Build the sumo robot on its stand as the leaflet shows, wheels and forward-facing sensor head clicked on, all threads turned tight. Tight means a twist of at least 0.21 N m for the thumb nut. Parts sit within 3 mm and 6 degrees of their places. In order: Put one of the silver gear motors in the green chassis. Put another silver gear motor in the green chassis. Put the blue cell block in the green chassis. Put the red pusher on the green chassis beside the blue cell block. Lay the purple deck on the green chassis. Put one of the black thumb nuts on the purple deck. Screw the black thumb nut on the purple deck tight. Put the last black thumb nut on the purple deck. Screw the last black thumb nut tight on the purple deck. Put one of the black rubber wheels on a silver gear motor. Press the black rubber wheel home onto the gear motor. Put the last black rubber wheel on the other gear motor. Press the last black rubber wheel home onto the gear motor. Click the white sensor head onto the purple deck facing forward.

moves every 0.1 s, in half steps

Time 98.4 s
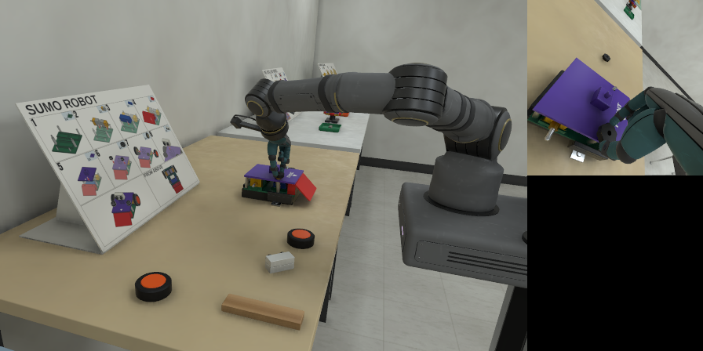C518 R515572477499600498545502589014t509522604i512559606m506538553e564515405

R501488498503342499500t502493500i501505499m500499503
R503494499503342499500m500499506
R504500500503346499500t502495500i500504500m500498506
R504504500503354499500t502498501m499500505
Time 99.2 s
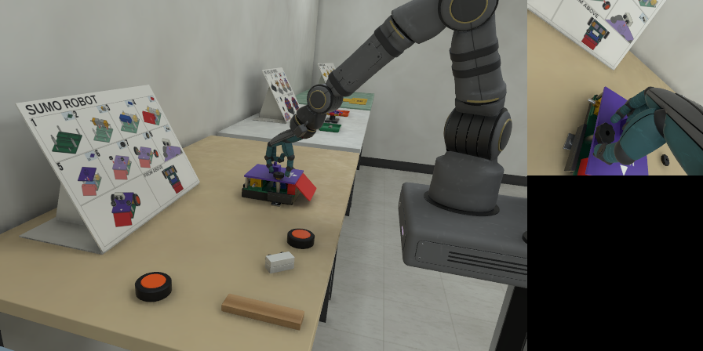C518 R516572477501600499420502559022t512515605i513563605m505536562e588476429

R499496502499450502500
R499496504499452502500
R499494502500448500500e526490575
R499492504499440502500
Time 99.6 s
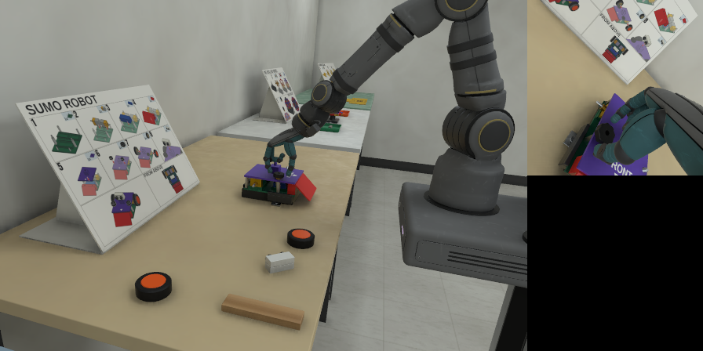C518 R516572477501600499408502538022t512515605i513563605m505536562e593472444

R497494501499432502500
R497494503500428504500
R496496500500420504500
R497498501499396502500
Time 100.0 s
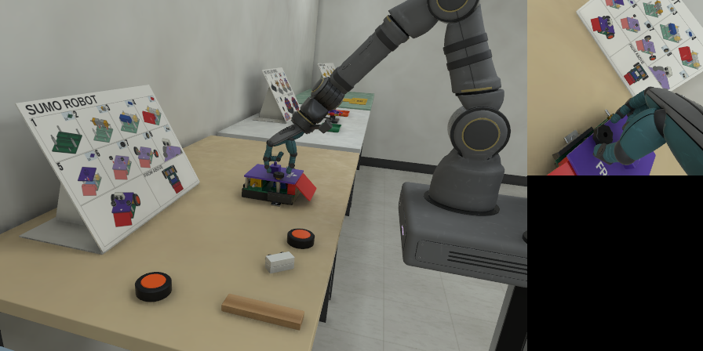C518 R516571477500600500400500494022t512515605i513563605m505536562e593473452

R497500501499372502500
R500500504500354500500
R502502505500346500500
R503504503498344499500
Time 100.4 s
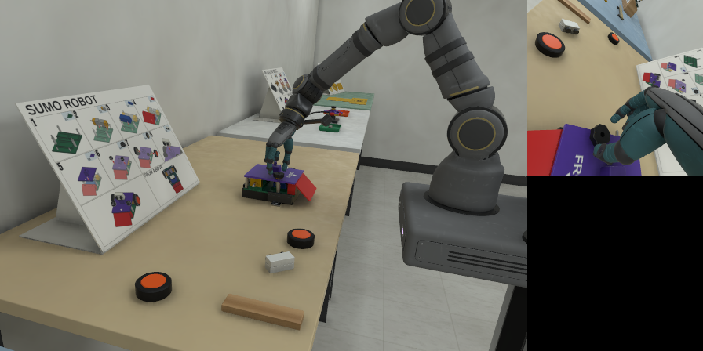C518 R515571477500600501436501423022t512515605i513563605m505536562e584479460

R504508501498344499500
R504514501498344499500
R502516501498356499500
R501512503498400499500
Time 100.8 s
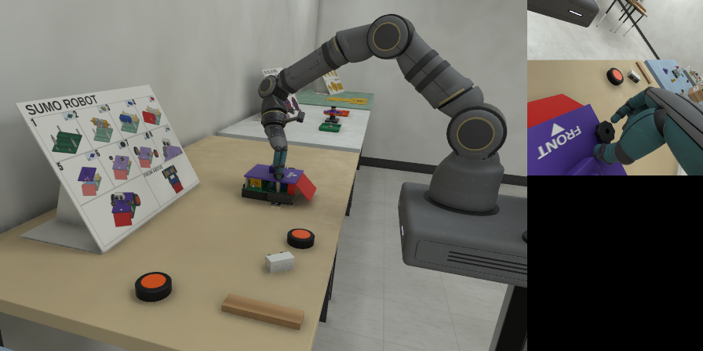C518 R516573477499600500507500400022t512515605i513563605m505536562e571491468

R499506502498446499500
hold
hold
hold
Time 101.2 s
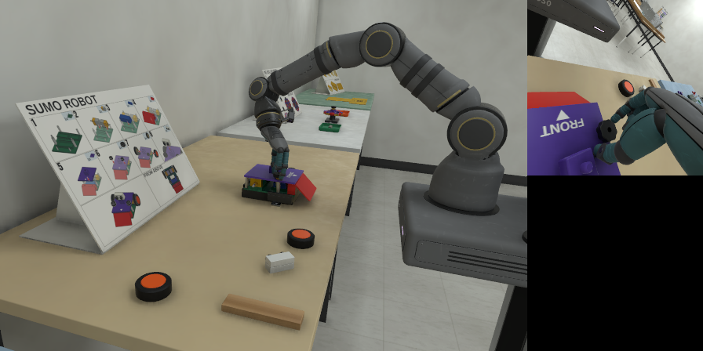C518 R516574477500600499531499405022t512515605i513563605m505536562e568496468

R500500500500498500500t500501500
R503500499502484501500t500506500i500496500
R503500499502472501500
Rt500505500i500496500
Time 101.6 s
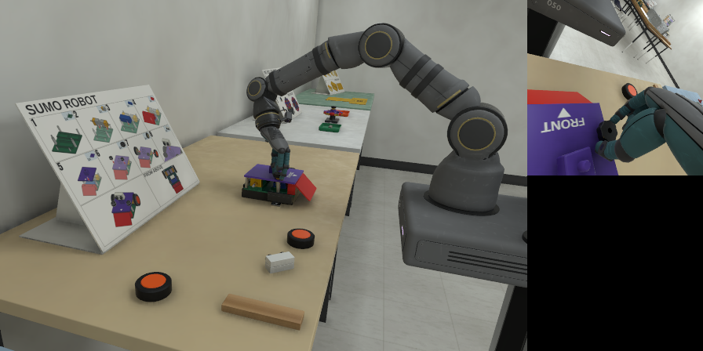C518 R516574477500600500539500408016t512520605i513560605m505536562e567496468

R500500500501490498500t500505500i500496500
R500500500501510498500t500505500i500496500
R500500500500530500500t500500499i500496500
R502500501500566500500i500496500e527466495
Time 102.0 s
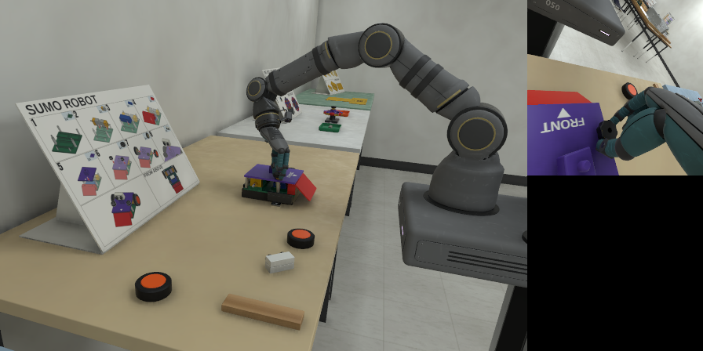C518 R516574477500600500533500406013t512521605i513557605m505536562e567496468

R502500501500602500500t501511497i501492498m500500499
R502498501500626500500t503522494i503483495m500500497
R502498501500638500500t504530489i504476490
R502498501499642502500m500500497
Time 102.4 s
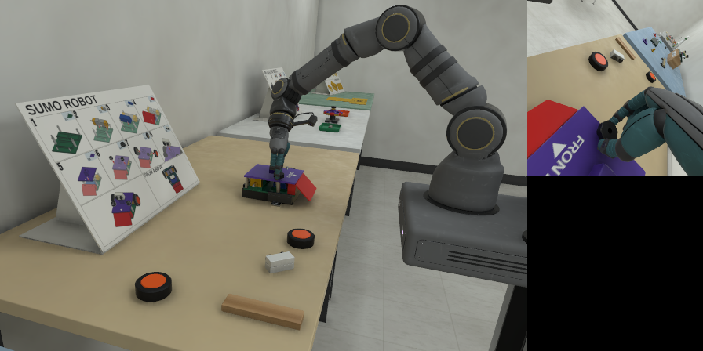C518 R516575477500600501466501406010t511523604i513555605m505536560e575487466

R503498499499644502500m500500497
R501498498500644500500t505528489
R501498498500644500500m500500497
R501498498500644500500
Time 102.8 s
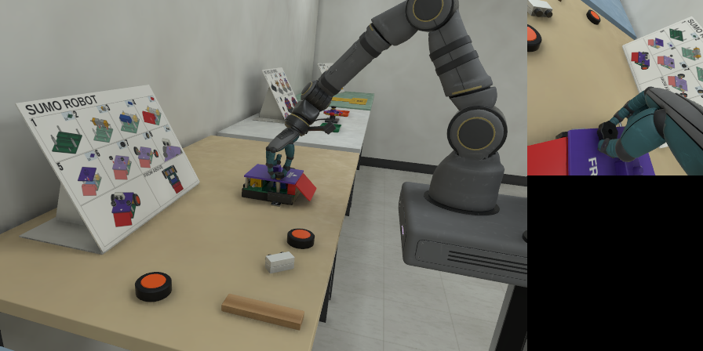C518 R516575477500600500408500461010t511523604i513555605m505536556e587477459

R501498496500638500500
R501498496500612500500t506528489m500500498
R501498496500580500500
R501498498502556501500
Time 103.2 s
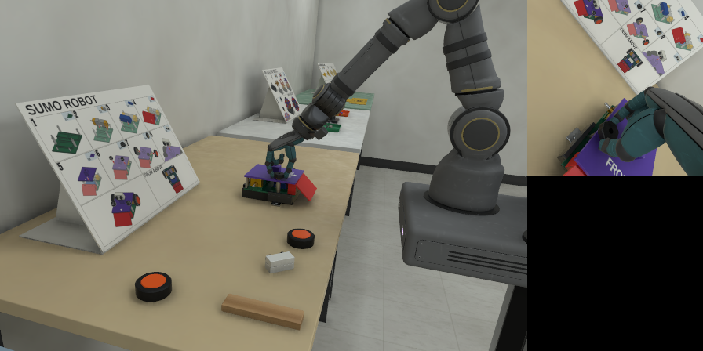C518 R517575477501600500401501517010t510524604i513556605m505537554e593473451

R499500497502546501500i504476490m500501499
R499500497502542501500
R497502497500540500500
R497500497500542500500e470516408
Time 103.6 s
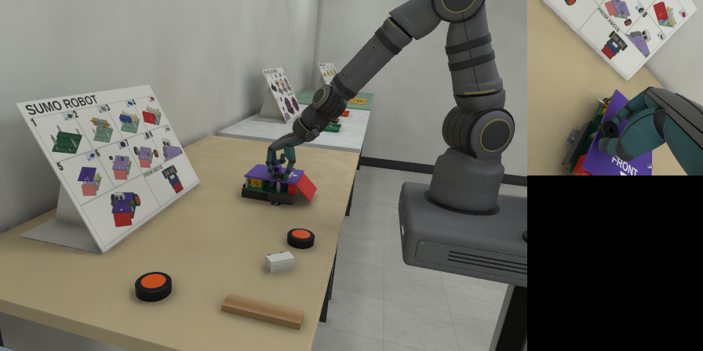C518 R517575477501600499410501545010t511524604i512556605m505537553e591473443

R497500497500550500500e463530380
R497498497503560499500e459548357
R495496496503566499500
R495496496504574500500e460590347
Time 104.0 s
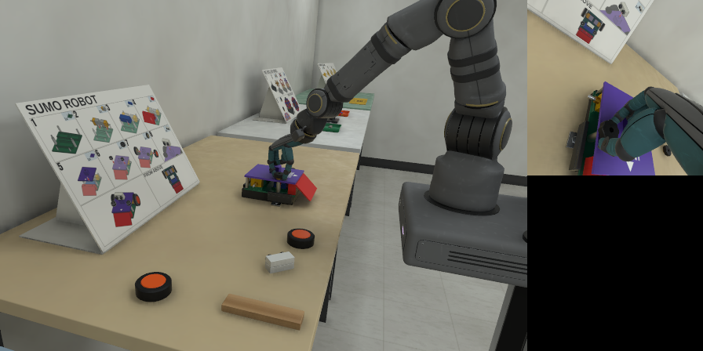C518 R517575477501600498430502572010t512524604i513557605m505537553e585479423

R494496498504594500500
R494496498504616500500e446660357
R494496498504632500500
R494498498504640500500
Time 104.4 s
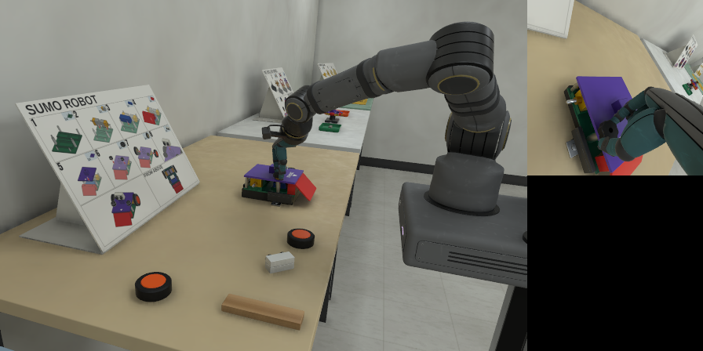C518 R516575477500600498487501599010t512524604i513557605m505537553e577501400

R496498499503644499500
R496500499503644497500t506526490i504475490m500500499
R498500499501644496500
R498498499501634496500e423554587
